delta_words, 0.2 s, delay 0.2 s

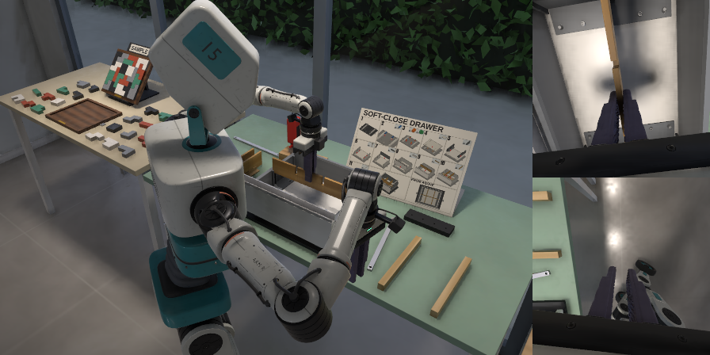R 182 813 790, -1 100 0, -76 0 -65, 18. L 116 880 1308, 0 100 0, 64 0 77, 8. Base. Camera 1027, -2 56 83, 100 4 0

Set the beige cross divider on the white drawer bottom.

R right 0 L down 4 tipaway 0 close 7 B500500500
